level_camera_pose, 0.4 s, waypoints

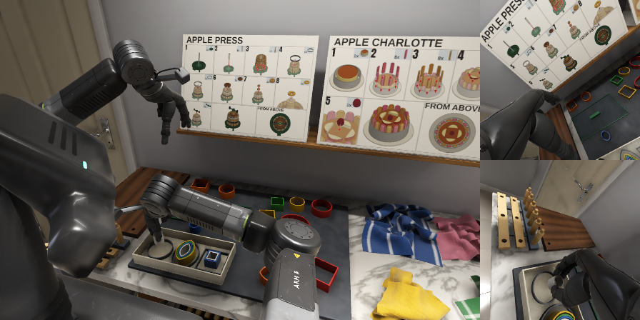R -244 564 608, 0 100 0, -46 0 89, 19, tips 16 31 124, 24 63 125, 6 66 125, -10 42 56, -22 42 51. L -178 300 716, 0 100 0, -30 0 -95, 96, tips 15 12 123, 23 -106 124, 6 -106 125, -10 -40 66, -21 -39 60. Base. Camera 1505, -1 48 88, 100 2 0
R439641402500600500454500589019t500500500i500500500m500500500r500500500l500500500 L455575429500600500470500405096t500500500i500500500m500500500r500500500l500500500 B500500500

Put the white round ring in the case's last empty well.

R439644402500600501453499589004t501515495i499493498m500492497r500500501 L456575429
